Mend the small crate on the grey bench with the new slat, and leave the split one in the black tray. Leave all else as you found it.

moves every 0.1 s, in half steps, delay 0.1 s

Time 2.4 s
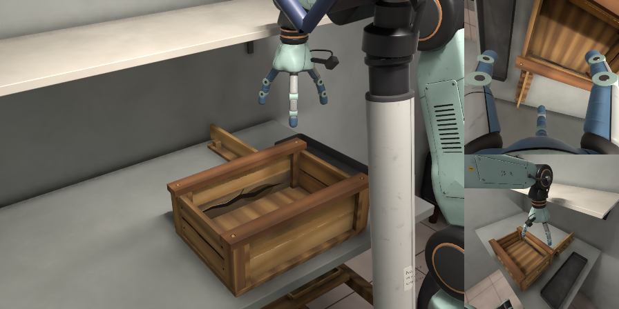C528 R528604500500600500409500459142t500418647i571541647m429541647e573539425

hold
B501500505
B504501518
B508502534
B511504548
B514505559
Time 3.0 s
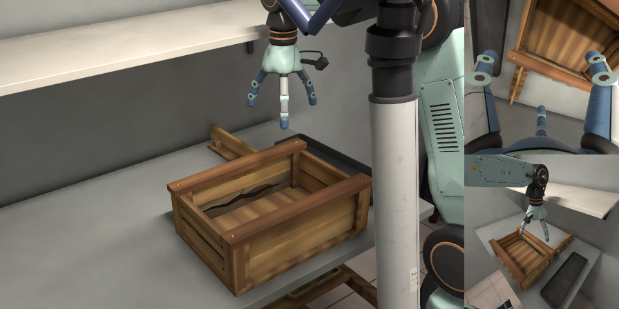C528 R520604497500600500412500452142t500418647i571541647m429541647e571539426

B515505566
B515505565
B513504561
B511504551
B509503539
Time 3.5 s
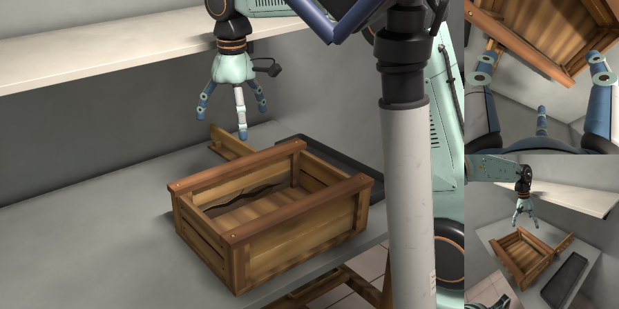C528 R494605485500600500426500433142t500418647i571541647m429541647e560539428

B505501523
hold
hold
hold
hold
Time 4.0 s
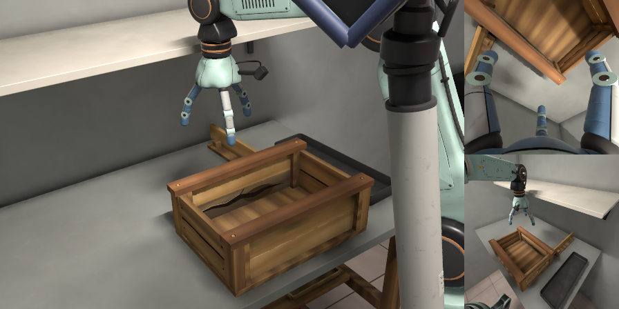C528 R488604481500600500430500429142t500418647i571541647m429541647e556539428

hold
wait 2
R500498500
Re500510500
Re500518500
Re500526500
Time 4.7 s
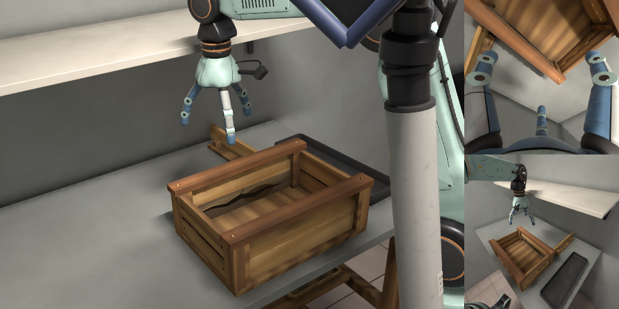C528 R488604481500600500430500429142t500418647i571541647m429541647e556540428

Re500530500
R500498500e498536501
Re499540503
Re498542504
Re498542504
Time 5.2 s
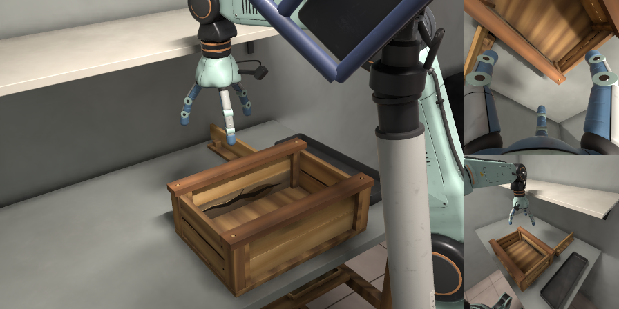C528 R488604481500600500430500429142t500418647i571541647m429541647e556549428

R500500500e496540505
Re494538506
R498502501e494532506
Re496526505
R500502500
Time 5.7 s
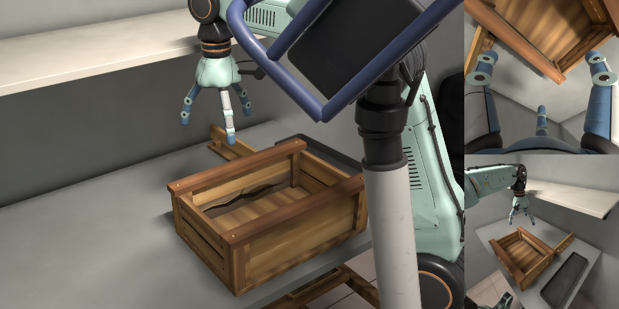C528 R488604481500600500430500429142t500418647i571541647m429541647e555559429

hold
hold
hold
hold
hold
E488499
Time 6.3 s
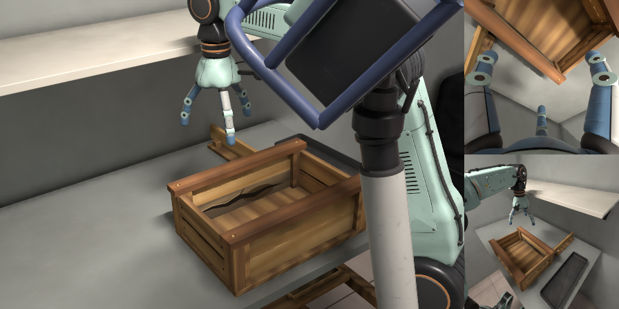C528 R488604481500600500430500429142t500418647i571541647m429541647e555561429

E463497
E429494
E398491
E378489
E374489
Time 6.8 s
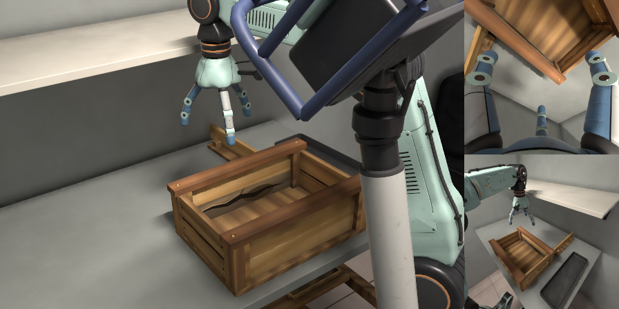C528 R488604481500600500430500429142t500418647i571541647m429541647e555561429

E386490
E415492
hold
hold
hold
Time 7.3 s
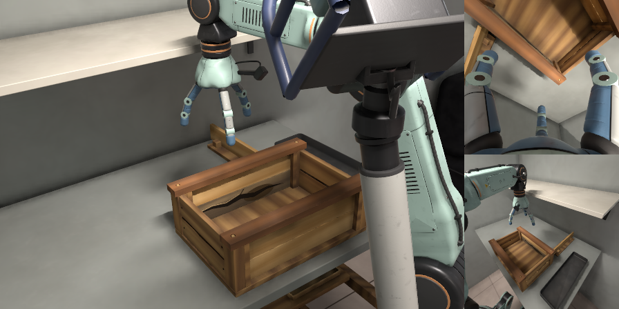C528 R488604481500600500430500429142t500418647i571541647m429541647e555561429

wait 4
Rt500498498
Rt500510503
Rt500522507
Rt500523507
Rt500517504
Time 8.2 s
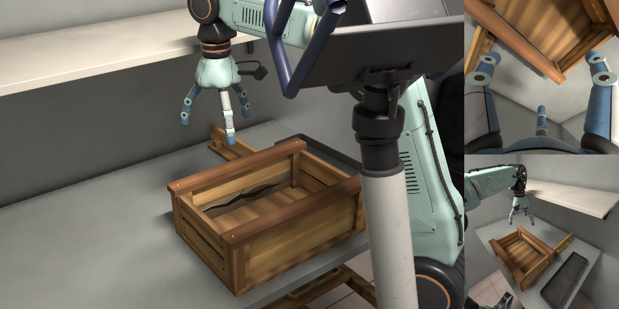C528 R488604481500600500430500429142t500426649i571541647m429541647e555561429

hold
Rt500505500
Rt500504500
Rt500504499
Rt500504499
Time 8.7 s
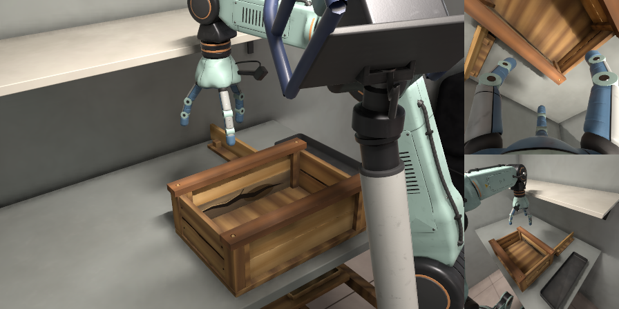C528 R488604481500600500430500429130t500445653i571541647m429541647e555561429

Rt500505499
Rt500506499
R500500500500502500500t500506499
R502504502500510500500t500506499
R505508505500518502500t500506499
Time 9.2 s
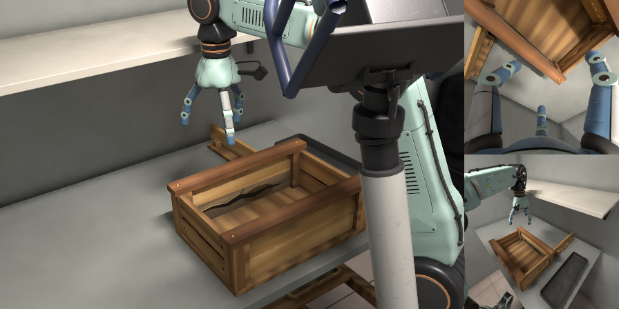C528 R488605481500600500429500430124t500454651i571541647m429541647e555561429

R506514508499528504500t500505498
R508516508501538504500t500505498
R512520511501548504500t500504498
R513524513501554504500t500505498
R513526513499556504500t500505498
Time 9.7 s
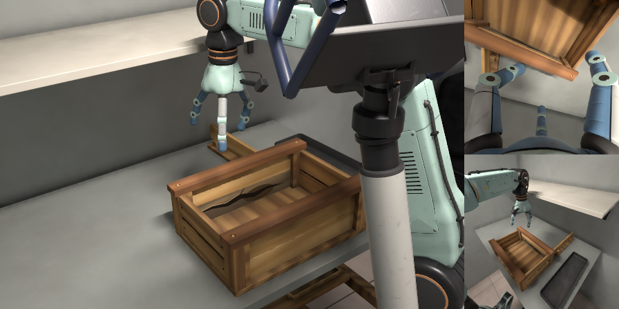C528 R490609483496600501409497459118t500462649i571541647m429541647e558560428

R513526513499558504500t500505498
R513526513501558506500t500504498
R513526513501558506500
R513526513501558504500
R511526513501558504500
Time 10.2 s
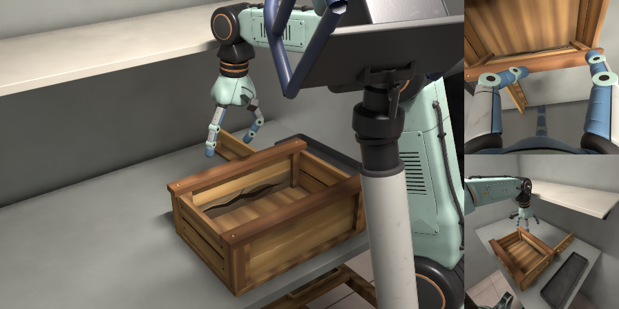C528 R494617487492600504401492513114t500468646i571541647m429541647e561558426

R513528513501558504500
R513528513501558506500
R513526513501556506500t500499500
R512524511501554504500
R510522510499546504500
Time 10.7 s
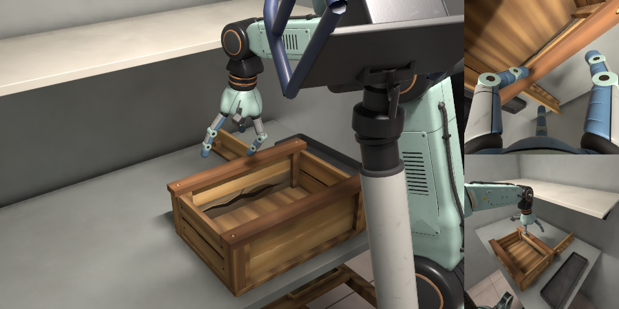C528 R497624491491599509423487563114t500468646i571541647m429541647e563558424

R508520508499538504500
R506516508500528502500
R503510505502518502500
R502506502502510500500
R500502500500504500500
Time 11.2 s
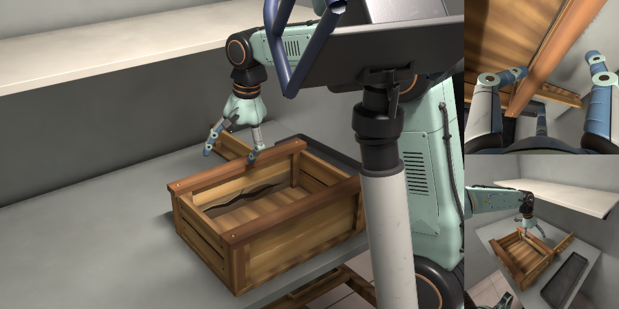C528 R499628493491599511444486582115t500467646i571541647m429541647e563557423

hold
R500500500
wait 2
R501518496498500498500t500502499
R500534492497500495500
R500538490495500495500
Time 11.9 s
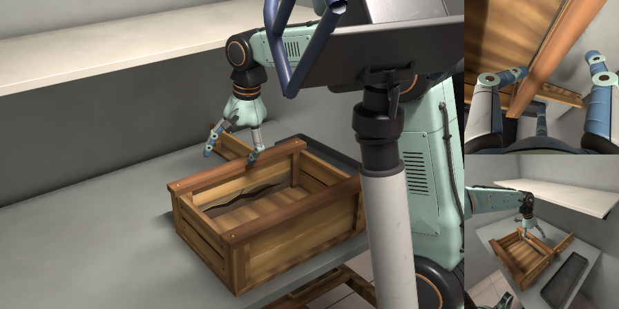C528 R499630492492599511445487582115t500468646i571541647m429541647e563557424

R502532492
R501518496498500498500
R500506498
hold
R500500500
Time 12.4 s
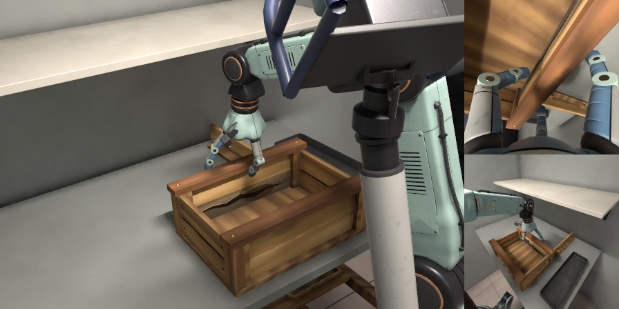C528 R499637491495600508445490583114t500469645i571541647m429541647e562558425

Rt500506501i501501499m499501499
Rt500502503i498499500m502499500
Rt500502503
Rt500503503i497498501m503498501
Ri497498501m503498501
